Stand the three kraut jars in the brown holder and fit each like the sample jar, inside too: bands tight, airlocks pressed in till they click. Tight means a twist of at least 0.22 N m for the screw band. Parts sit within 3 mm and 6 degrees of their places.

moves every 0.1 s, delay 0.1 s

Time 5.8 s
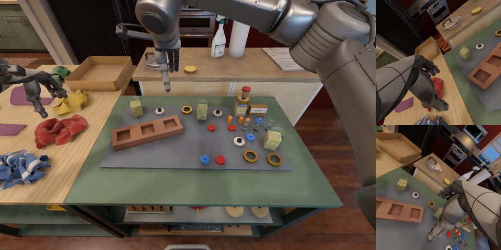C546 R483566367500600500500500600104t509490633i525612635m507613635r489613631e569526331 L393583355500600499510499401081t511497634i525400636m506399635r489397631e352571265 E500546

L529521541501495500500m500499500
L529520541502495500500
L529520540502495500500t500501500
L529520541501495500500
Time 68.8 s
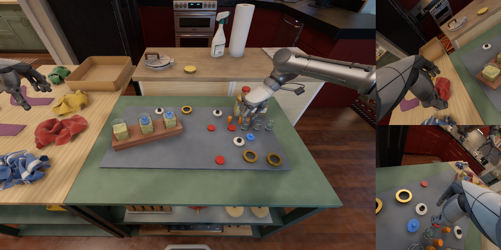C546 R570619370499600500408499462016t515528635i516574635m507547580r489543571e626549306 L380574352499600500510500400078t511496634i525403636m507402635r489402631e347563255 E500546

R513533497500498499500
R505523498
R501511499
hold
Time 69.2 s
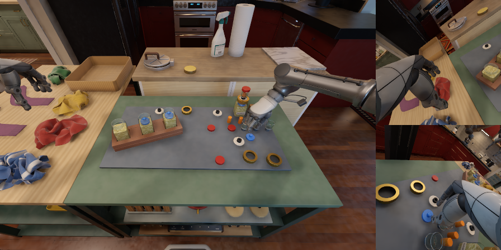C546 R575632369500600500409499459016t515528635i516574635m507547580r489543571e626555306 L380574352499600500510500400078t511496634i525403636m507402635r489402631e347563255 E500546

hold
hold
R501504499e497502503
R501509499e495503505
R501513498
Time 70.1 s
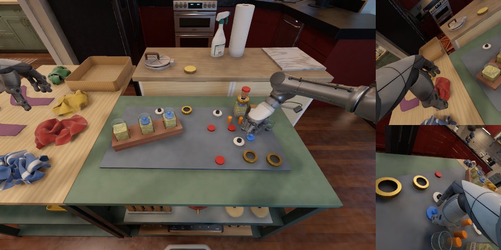C546 R575639369500600500409500459012t515531634i516572635m507547580r489543571e625559307 L380574352499600500510500400078t511496634i525403636m507402635r489402631e347564255 E500546

R500503499500499500500t500503500i500495500
Rt501504500i501495500
Rt501504500i500497500
Rt500502500i500499500
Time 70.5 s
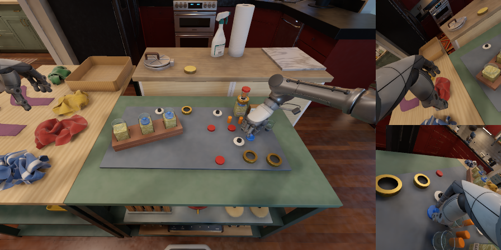C546 R575641369500600500409500458004t516535634i517565635m507547580r489543571e624559307 L380574352499600500510500400078t511496634i525403636m507402635r489402631e347564255 E500546

Rt500503499i500496499m499500499r500500499
Rt500505498i501494498m500500497r500500497
Rt500506498i501493498m500500496
Rt500506498r500500497
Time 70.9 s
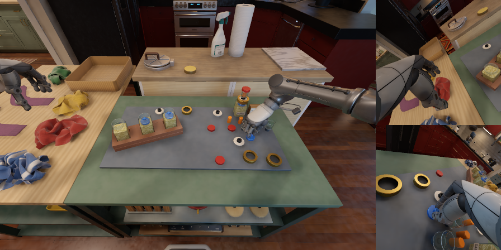C546 R575640369500600500409500458002t516536634i517563635m507547577r490543569e624559307 L380574352499600500510500400078t511496634i525403636m507402635r489402631e347564255 E500546

R500494499t500506499m500500497r500500497
R500487499t500506499m500500497r500500497
R501478499t500506499m500500497r500501497
R501473499t500506498m500500497
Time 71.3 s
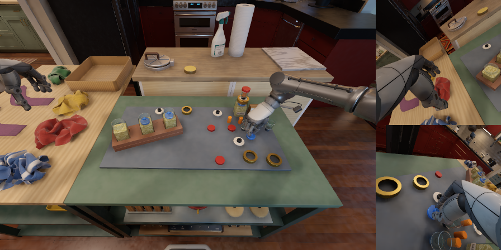C546 R575636369500600500409500458002t516537634i517563635m507547574r490544565e625557306 L380574352499600500510500400078t511496634i525403636m507402635r489402631e347564255 E500546

R500475499
R500481499t500506498m500501498r500501499e500488501
Re498494502
R500496500
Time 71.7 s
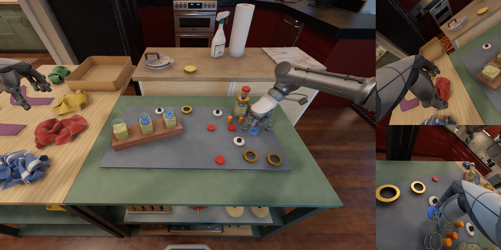C546 R575628369500600500409500458003t516537634i517563635m507548571r489545563e627552306 L380574352499600500510500400078t511496634i525403636m507402635r489402631e347563255 E500546

R501499499
hold
hold
hold
R498491499
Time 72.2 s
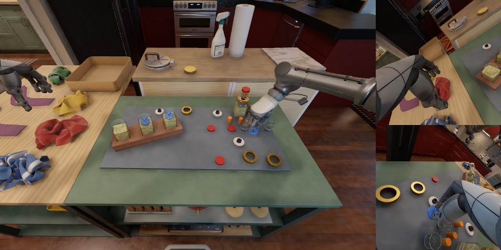C546 R575629369500600500409500458003t516537634i517563635m507548571r489545563e626553306 L380575352499600500510500400078t511496634i525403636m507402635r489402631e347564255 E500546

R494483499500501500500
R482475498501504500500t500505499m500500499
R470474497500506500500
R458478498500508500500e492489506
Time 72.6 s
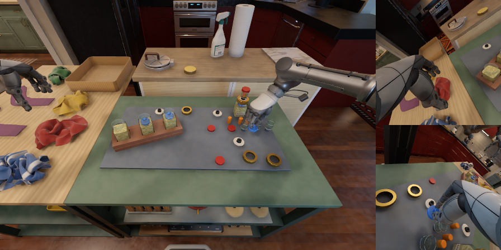C546 R572623369500600500408500461003t516537634i517563635m507548571r489545563e627550305 L380575352499600500510500400078t511496634i525403636m507402635r489402631e347564254 E500546

R449485498500510501500t500506498e488489511
R445489497500511501500
R445490497500511501500
R445490497501511501500t500506499
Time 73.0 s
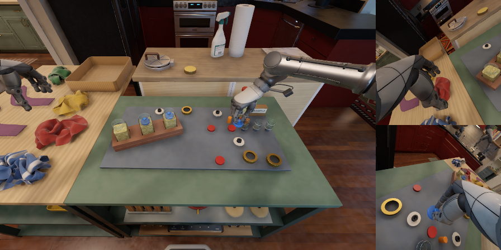C546 R552616368500600500404500473003t516537634i517562635m507548570r489545563e623545309 L380575352499600500510500400078t511496634i525403636m507402635r489402631e347564255 E500546

R446491497501510501500t500506499e480491515
R446491497501510501500t500506499
R445490497500511501500t500506498
R445490497500511501500t500506498
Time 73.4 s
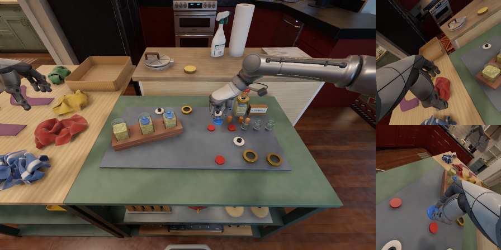C546 R526611368500600500400500490003t516537634i517562635m507548570r489545563e612540317 L380574352499600500510500400078t511496634i525403636m507402635r489402631e347563255 E500546

R446491497501511500500t500506498e467488519
R446491497501511500500t500506498e466485517
R445490497501511501500t500506498e463487517
R445491497501510501500t500506499e461486515
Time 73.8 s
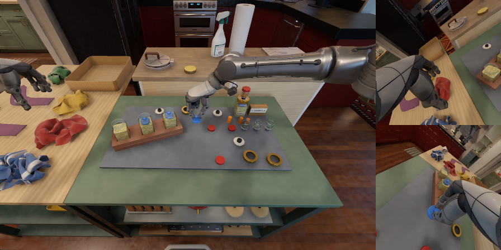C546 R503607367501600499400501506003t516537634i517563635m507548570r489545563e598535324 L380574352499600500510500400078t511496634i525403636m507402635r489402631e347563255 E500546

R445490497501510501500t500506499
R446490497501511501500t500506499
R446490497501511501500t500506498
R446492497502511501500t500506498
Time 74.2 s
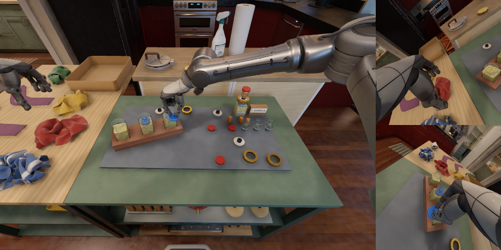C546 R480604366500600499402501521003t516537634i517562635m507548570r489545563e581529329 L380574352499600500510500400078t511496634i525403636m507402635r489402631e348563255 E500546

R445492497502511501500t500506498e450495508
R445495498501511500500t500506498e447499506
R445496498501511500500t500506498e445503504
R445498498501511501500t500506498e446506501
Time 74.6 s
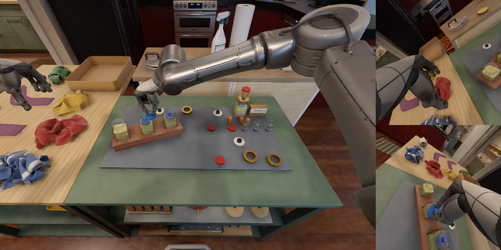C546 R457602365501600499407501536003t516537634i517562635m507548570r489545563e560528332 L380574352499600500510500400078t511496634i525403636m507402635r489402631e348563255 E500546

R445499497501511501500t500506499e445507498
R448503497502510501500t500505499e446511496
R454507498502509501500t500506499e450513494
R467510499501507501500t500506498
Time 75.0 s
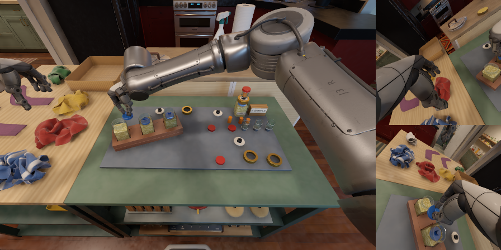C546 R434602364500600499413501549003t516536634i517562635m507548570r489545563e539531330 L381574351499600500510500400078t511496634i525403636m507402635r489402631e348563255 E500546

R479509499501505501500t500506498
R491505499t500506498
Rt499506498
Rt499506499
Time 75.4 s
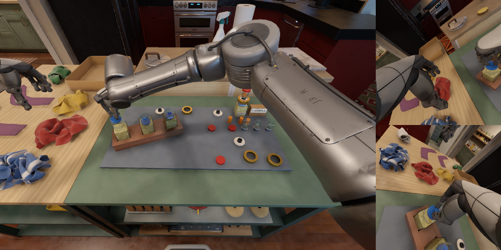C546 R426606364500600499416500554003t516537634i517562635m507548570r489545563e533534329 L381574352499600500510500400078t511496634i525403636m507402635r489402631e348563255 E500546

R501500499t499506499
Rt499505499i501495499
R501503499t499504499i501496499m500500501
R502506500501500500500t499503499r500500501
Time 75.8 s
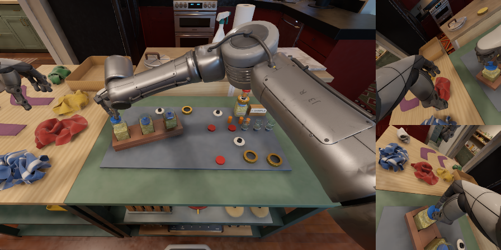C546 R426606364500600500416500554003t516537634i517563635m507548570r489545563e533534329 L381574352500600500510500400078t511496634i525403636m507402635r489402631e348563255 E500546

R503509499t499503499i500497499m500499502
R502510499t499503499m500499502r500500502
R501510499t499503499i500498499m500499502r500499502
R501509499t499503499m500500502
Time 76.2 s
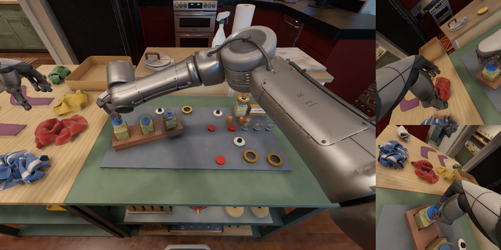C546 R427610364500600501416500554003t516536634i517563635m507547572r489545564e533537329 L381574352500600500510500400078t511496634i525403636m507402635r489402631e348563255 E500546

R501509499t499503499
R502508499t499503499r500500501
Rt499503499m499500501
R501500498t499503499
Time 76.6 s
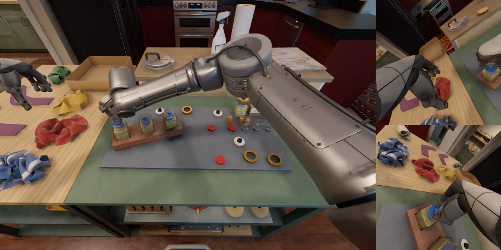C546 R427614364500600500416500554003t516536634i517563635m507547574r489544566e532540330 L381574352500600500510500400078t511496634i525403636m507402635r489402631e348563255 E500546

R501499498t499502499
Rt499502500m500500501
Rt499502500
Rt499502500
